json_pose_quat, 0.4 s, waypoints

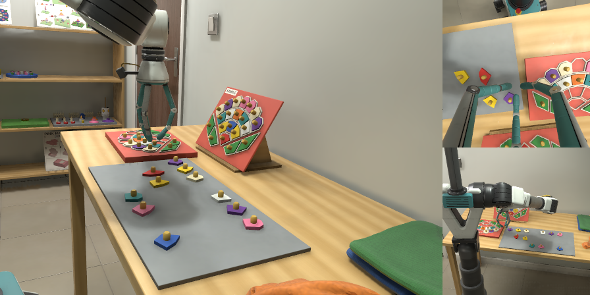R 461 -204 863, 1 0 -100, 77 64 0, 22, tips 0 -18 199, 15 8 199, -15 9 200. Base. Camera -68 -1098 1125, 63 73 -26, 76 -64 6
{"arm": {"position": [0.461, -0.204, 0.863], "rotation": [0.004, 0.424, 0.906, 0.000], "gripper": 0.022, "thumb": [0.000, -0.018, 0.199], "index": [0.015, 0.008, 0.199], "middle": [-0.015, 0.009, 0.200]}, "base": [0.000, 0.000, 0.000]}

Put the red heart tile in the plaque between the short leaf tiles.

{"arm": {"position": [0.416, -0.287, 0.840], "rotation": [0.002, 0.393, 0.920, -0.002], "gripper": 0.023, "index": [0.015, 0.009, 0.200], "middle": [-0.016, 0.009, 0.200]}}
